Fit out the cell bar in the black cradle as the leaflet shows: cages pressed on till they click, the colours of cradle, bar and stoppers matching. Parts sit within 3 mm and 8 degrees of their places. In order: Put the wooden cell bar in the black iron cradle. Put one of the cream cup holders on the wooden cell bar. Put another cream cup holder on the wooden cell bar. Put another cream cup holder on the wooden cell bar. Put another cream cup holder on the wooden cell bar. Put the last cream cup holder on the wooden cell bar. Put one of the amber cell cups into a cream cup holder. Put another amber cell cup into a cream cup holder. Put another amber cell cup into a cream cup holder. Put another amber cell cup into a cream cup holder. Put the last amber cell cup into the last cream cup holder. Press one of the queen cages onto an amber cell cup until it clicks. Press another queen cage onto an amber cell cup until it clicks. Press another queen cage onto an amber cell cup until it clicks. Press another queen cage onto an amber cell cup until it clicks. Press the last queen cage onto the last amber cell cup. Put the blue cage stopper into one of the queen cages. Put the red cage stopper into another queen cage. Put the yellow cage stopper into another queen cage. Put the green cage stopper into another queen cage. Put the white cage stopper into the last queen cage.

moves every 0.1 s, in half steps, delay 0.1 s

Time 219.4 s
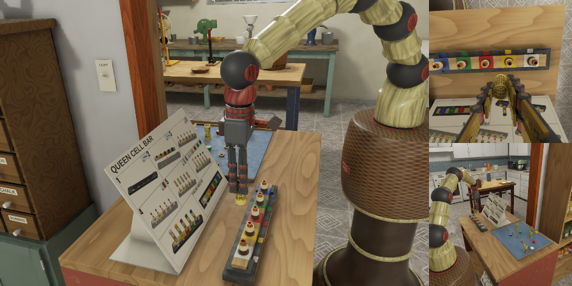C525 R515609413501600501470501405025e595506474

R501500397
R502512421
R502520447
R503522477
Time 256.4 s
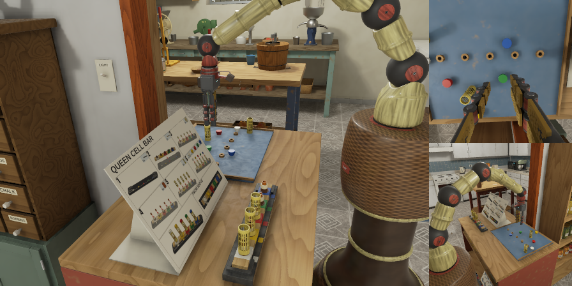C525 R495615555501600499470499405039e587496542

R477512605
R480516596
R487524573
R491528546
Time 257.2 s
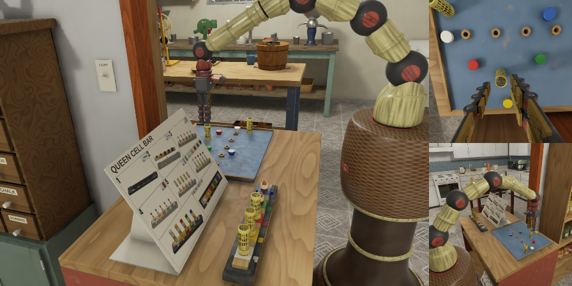C525 R489623577500600500470500405039e581507553

hold
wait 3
R503496495
R503496493
hold
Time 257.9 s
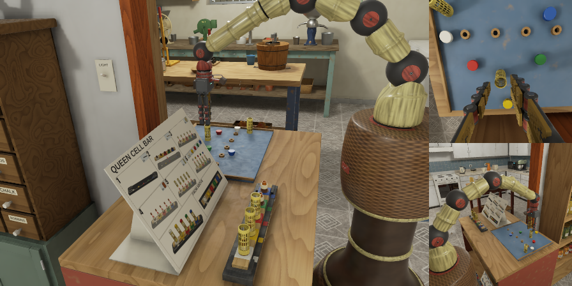C525 R489623576500600500470500405039e581507553

hold
hold
R504516499
R504534501
R504548499
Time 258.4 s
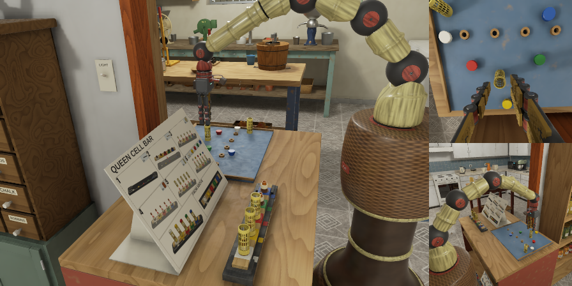C525 R490625576500600500470500405039e580508553

R500542500
R504532497
R504520497500500500477
hold
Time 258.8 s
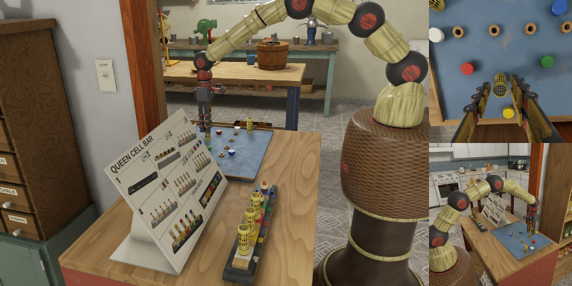C525 R490634576501600500470500405039e578512554

hold
hold
R504496499
hold
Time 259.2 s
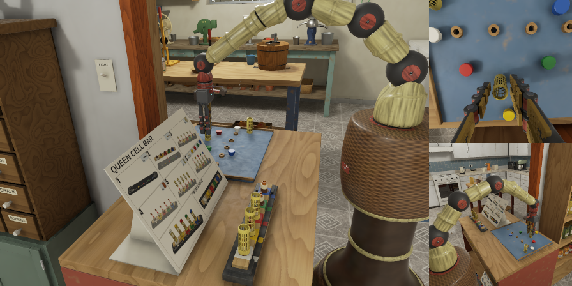C525 R490635576501600500470500405031e578512554

hold
R502496498
hold
hold
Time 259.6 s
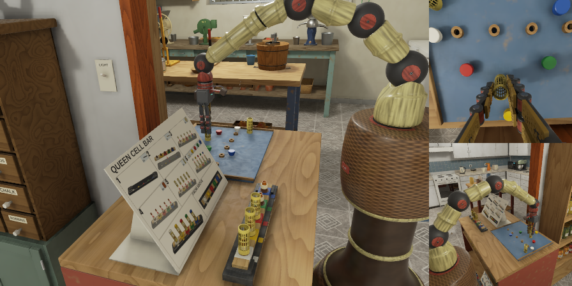C525 R490635576501600500470500405024e578512554

R504494497
R503480495
R506466487
R511458468
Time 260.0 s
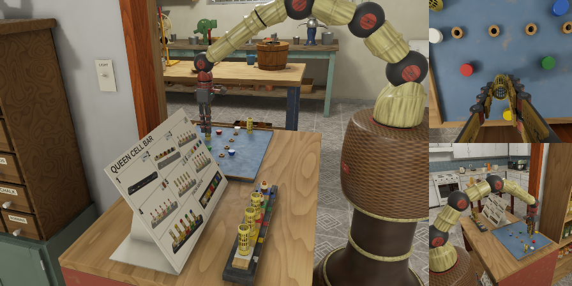C525 R490632576500600500470500405024e579510553

R520462442
R526466417
R531474400
R536480389
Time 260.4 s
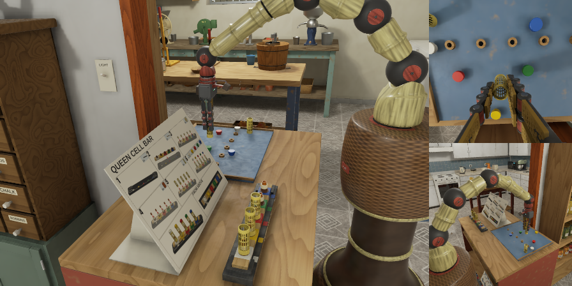C525 R494626561500600500470500405024e584502545

R536480387
R536478387
R538480389
R536480389
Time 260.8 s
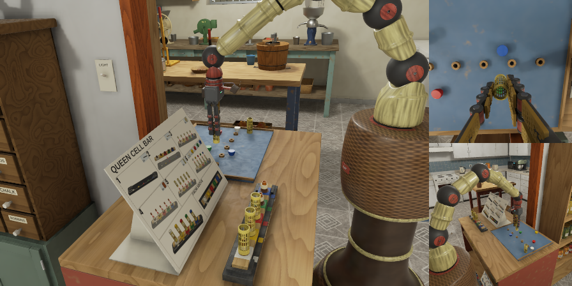C525 R501623539500600501470500405024e590495534

R536480389
R536480389
R536480389
R536480391
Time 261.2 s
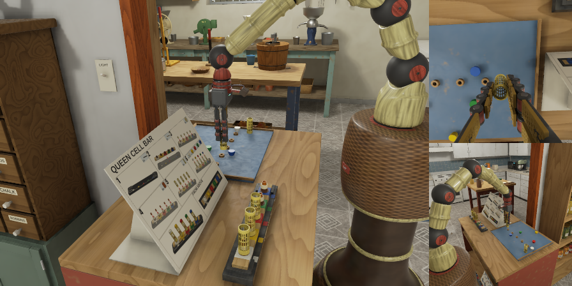C525 R508619516500600501470501405024e595490524

R536478391
R536480391
R534478392
R536480391
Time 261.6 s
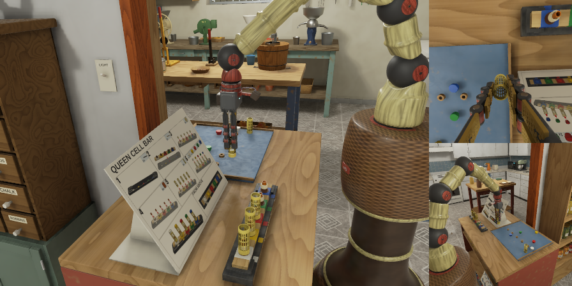C525 R515616494500600501470501405024e600487514

R536480391
R536480391
R534478392
R534478392
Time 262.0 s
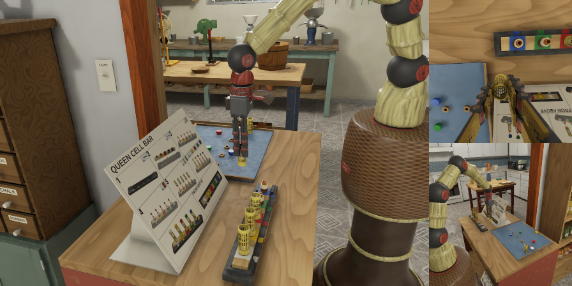C525 R522612472500600501470501405024e604485505

R536480391
R535484396
R532490402
R525502425
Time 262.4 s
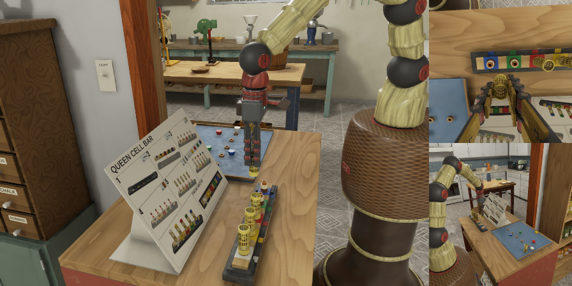C525 R529610450500600501470501405024e607486495

R519516451
R509520478
R505516495
R502508502
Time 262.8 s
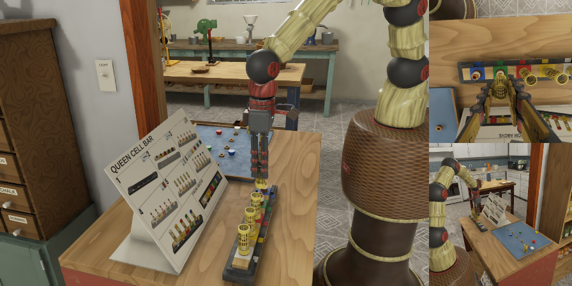C525 R531614443501600500470500405024e607488491

hold
hold
hold
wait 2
R501496508
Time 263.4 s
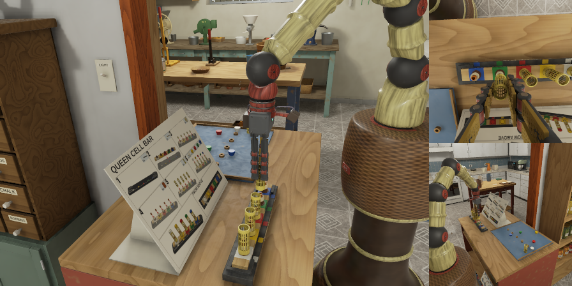C525 R531614443501600500470500405024e606489491

hold
hold
hold
hold
R504510501
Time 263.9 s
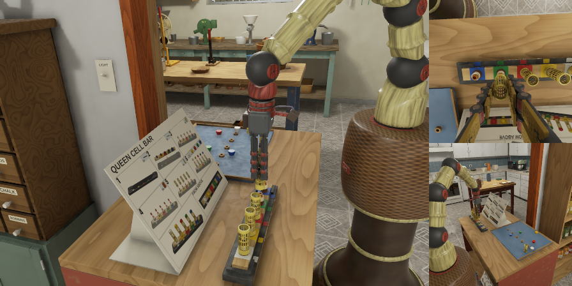C525 R531614444501600500470500405024e606489492

R504522501
R504532501
R500528500
R502520502
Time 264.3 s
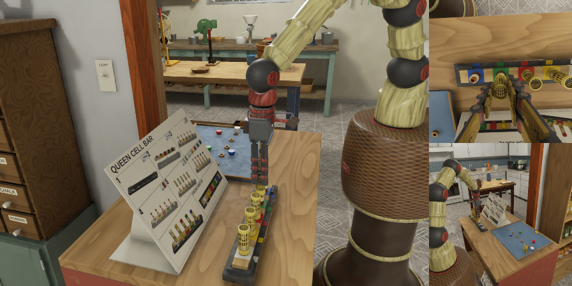C525 R531620444501600500470500405024e605491490

R502510502
R502508502
R502510502
R502512502
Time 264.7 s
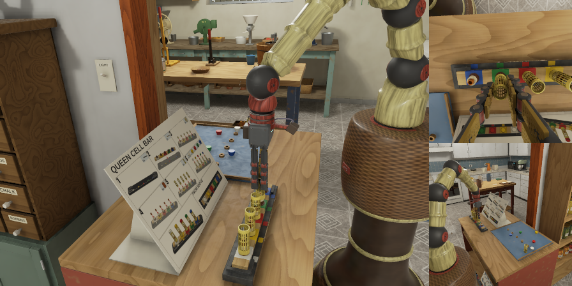C525 R531623443501600500470500405024e604492490

R502512502
R502512502
R503512504
R503512504
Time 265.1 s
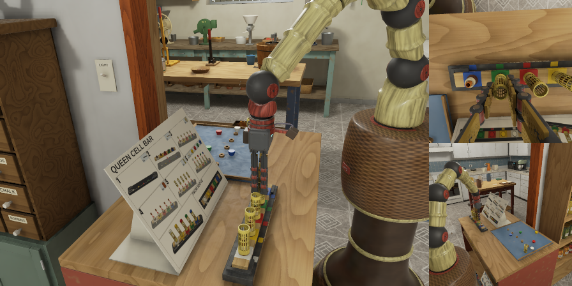C525 R531626443501600500470500405024e603494489

R502512502
R502514502
R502516502
R502518502
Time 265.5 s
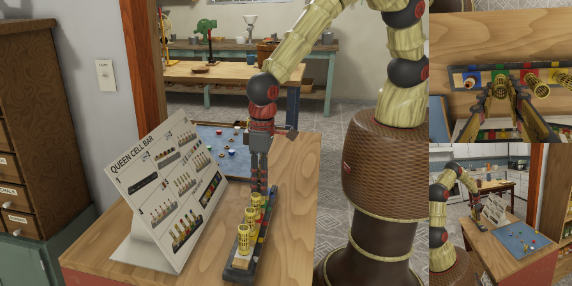C525 R531627443500600500470500405024e602495489

R502514502
R502504502
R502492502
R503490504
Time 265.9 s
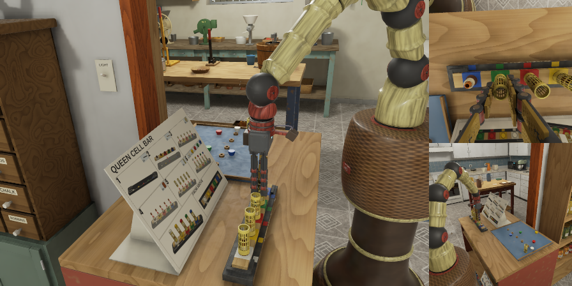C525 R531627443500600500470500405024e602495489

R505488503
R505490503
hold
hold
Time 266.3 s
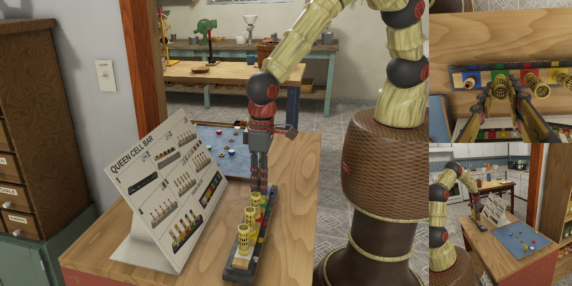C525 R531626443500600500470501405024e603494489

hold
R502498502
R502502502498500500510
R502504502
Re482502489
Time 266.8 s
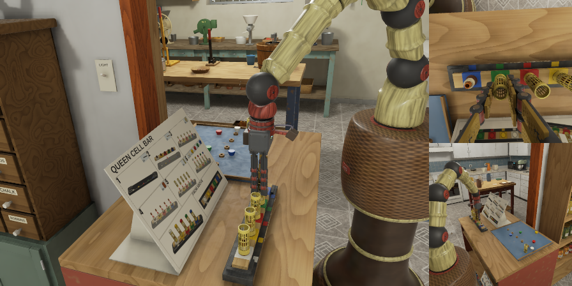C525 R531627443500600500470500405025e603494489

hold
hold
hold
hold
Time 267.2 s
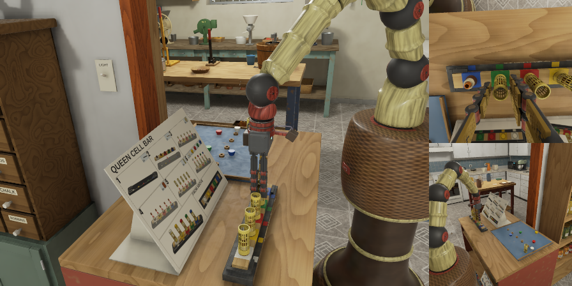C525 R531627443501600500470500405035e602494489

hold
R502492502
R502472502
R502446502
R503428506
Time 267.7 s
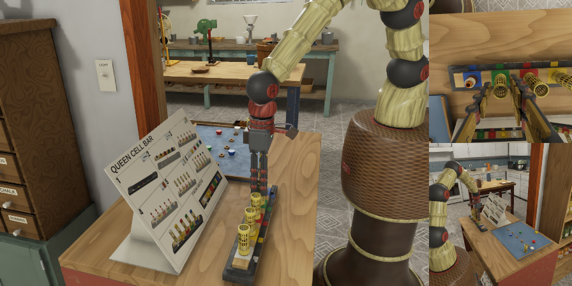C525 R531623443500600500470500405035e604491490

R504428512
R503438522
R503448530502500500505
R503456544
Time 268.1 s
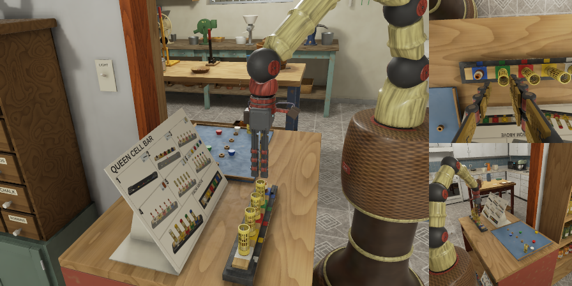C525 R531610447500600500470500405035e608485494

R502462556
R504470568
R506478578
R508488592
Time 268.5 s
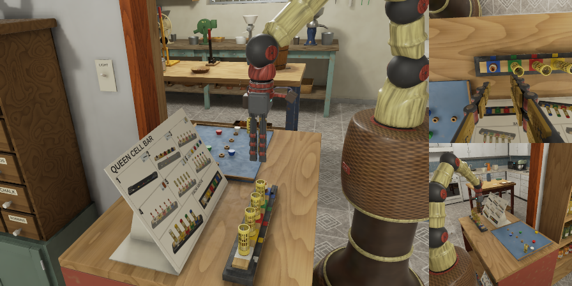C525 R532604461500600500470500405040e612480501

R507496602
R507502612
R506506616
R508508620
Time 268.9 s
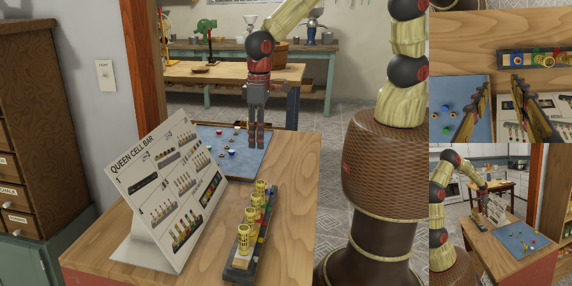C525 R533605481500600499470500405040e615477511

R508510620
R508510620
R508508618
R508508618
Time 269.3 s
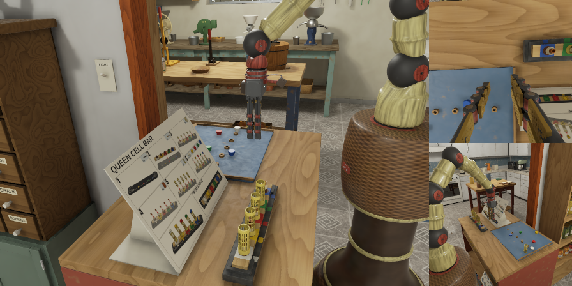C525 R534608504500600499470499405040e616475520

R506508618
R508510620
R508510620
R508510620
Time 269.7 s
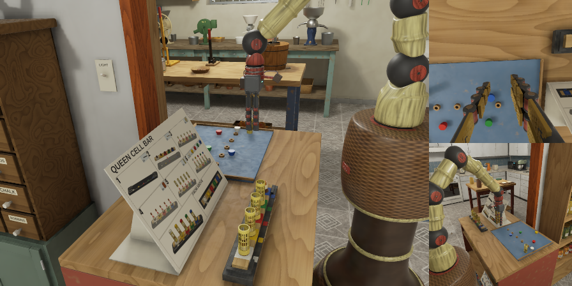C525 R535610528500600499470499405039e616475529

R506510620
R506510620
R506510618
R508510618
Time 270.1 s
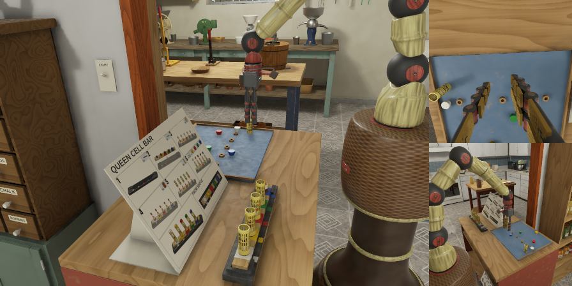C525 R536613551500600499470499405040e615476539

R506510618
R506508618
R506510618
R507512614
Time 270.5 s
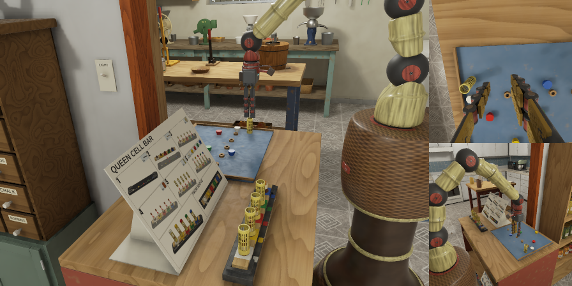C525 R536615575500600499470499405040e613479549

R508518604
R504522580
R504528552
R502526524
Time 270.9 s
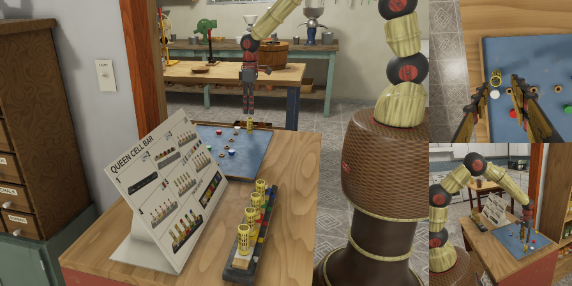C525 R537620592500600499470499405039e610483558

R501520506
R500508498500500502500
hold
hold
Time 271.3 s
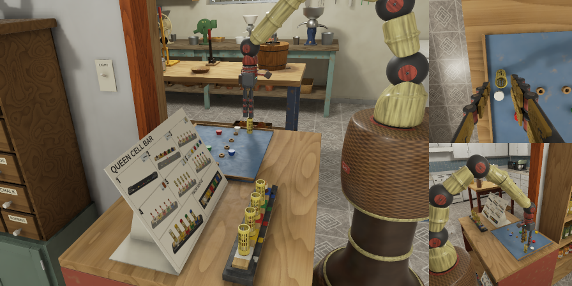C525 R537623593500600499470499405040e609485559

hold
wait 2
R501496494
hold
hold
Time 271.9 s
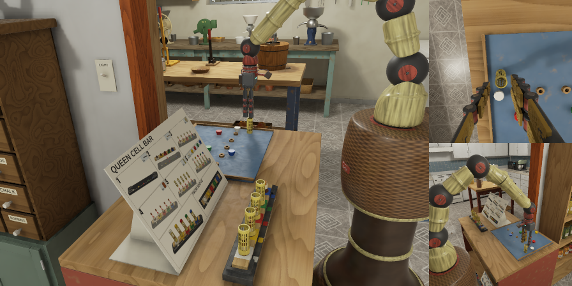C525 R537623593500600499470499405040e609485559

Re484500504
hold
hold
R504516497502500500500
